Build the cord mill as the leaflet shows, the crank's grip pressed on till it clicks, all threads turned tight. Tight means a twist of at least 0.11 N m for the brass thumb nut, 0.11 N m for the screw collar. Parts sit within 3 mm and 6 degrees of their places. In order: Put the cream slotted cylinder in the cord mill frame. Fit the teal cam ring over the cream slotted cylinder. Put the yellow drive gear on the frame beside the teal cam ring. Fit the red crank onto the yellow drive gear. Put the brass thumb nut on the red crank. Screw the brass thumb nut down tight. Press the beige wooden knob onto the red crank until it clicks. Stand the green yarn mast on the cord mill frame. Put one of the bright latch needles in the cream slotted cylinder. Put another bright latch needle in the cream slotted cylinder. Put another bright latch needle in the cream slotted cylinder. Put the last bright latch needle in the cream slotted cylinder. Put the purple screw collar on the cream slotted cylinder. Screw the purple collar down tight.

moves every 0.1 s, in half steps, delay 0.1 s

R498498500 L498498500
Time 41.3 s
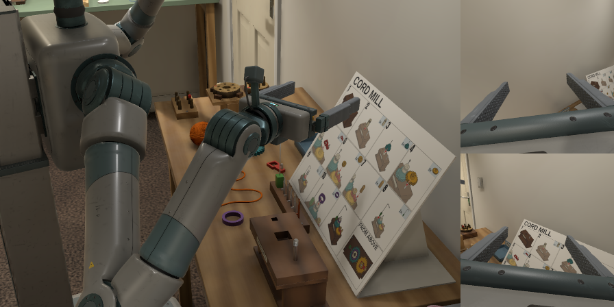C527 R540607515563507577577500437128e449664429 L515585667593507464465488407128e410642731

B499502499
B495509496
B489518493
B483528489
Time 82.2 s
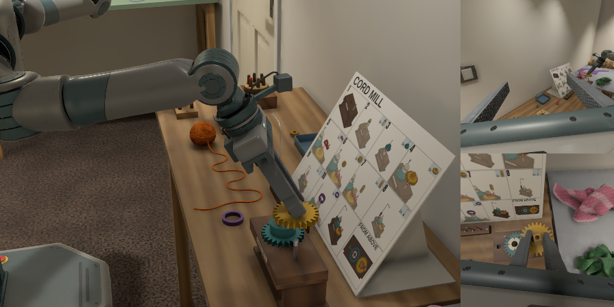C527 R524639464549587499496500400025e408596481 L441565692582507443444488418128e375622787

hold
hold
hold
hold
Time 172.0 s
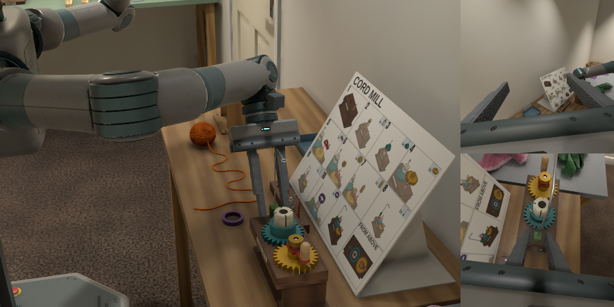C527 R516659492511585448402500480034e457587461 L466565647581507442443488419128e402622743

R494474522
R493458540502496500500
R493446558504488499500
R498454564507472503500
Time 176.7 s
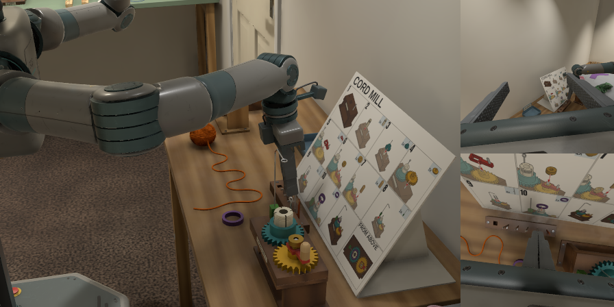C527 R527663522514599503521500402000e457592460 L466565647581507442443488419128e402622743

R527372472500448500500
R537354458500430500500e501450518
R541346446498418500500
R536358422498412500500
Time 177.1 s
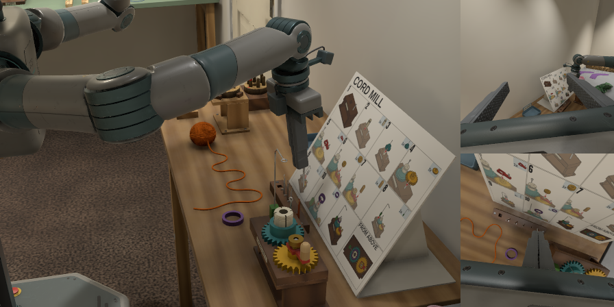C527 R532644517512599507547500412000e456587460 L466565647581507442443488419128e402622743

R526384391498410500500
R513418361500410500500
R498450340500410500500
R486474328500410498500
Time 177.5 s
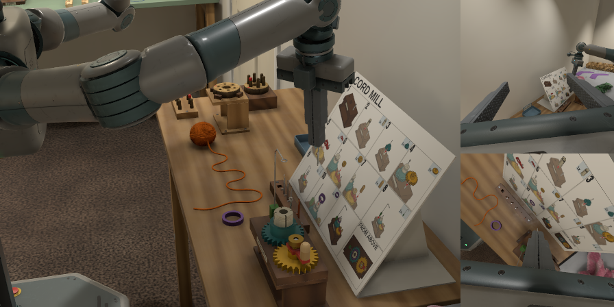C527 R536626500507599512583500444000e456581462 L466565647581507442443488419128e402622743

R473496326498412498500
R457518345498414498500
R436540376498420498500e455530445
R425552425498432498500e446536439
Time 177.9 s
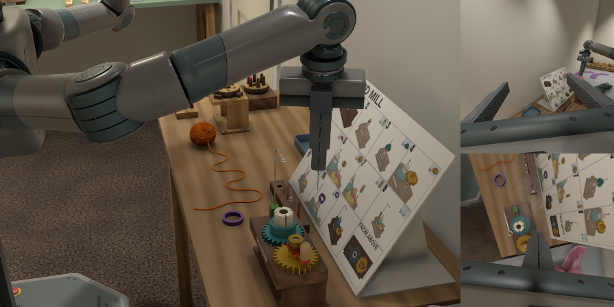C527 R532625474502599514599500489000e451584456 L466565647581507442443488419128e402622743

R427550477498450498500e447532445
R442538517498468500500
R463524540
R479512539
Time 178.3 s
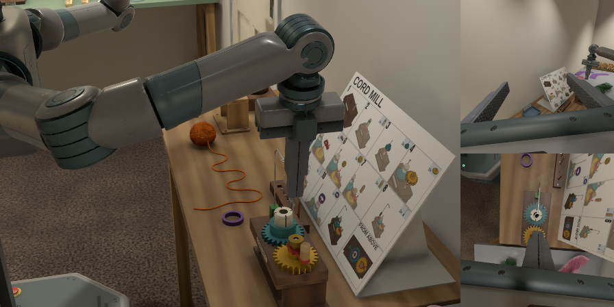C527 R522633469499599513599499517000e442589447 L465565647581507442443488419128e402622743

R489504527500498500500
hold
hold
hold
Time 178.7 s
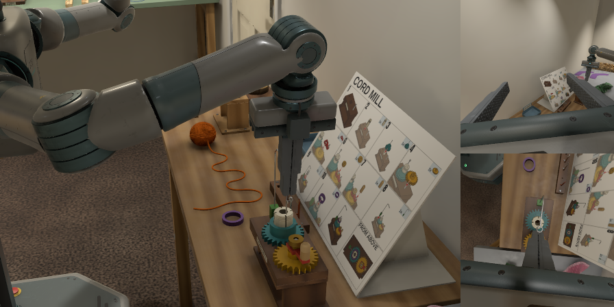C527 R520634473498599513598499518000e441590445 L466565647581507442443488419128e402622743

R498498500
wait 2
R498500502500498502500
R498504502500496502500
R498508502
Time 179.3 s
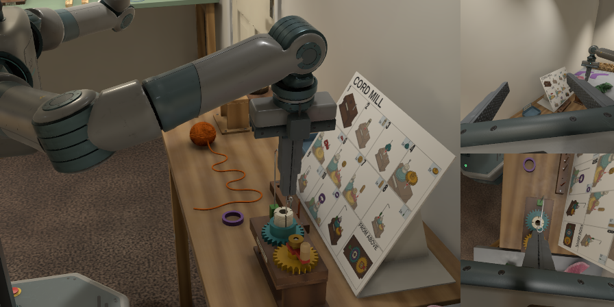C527 R520634473498599513598500519000e441590446 L466565647581507442443488419128e402622743

R498510502500496500500
hold
hold
hold
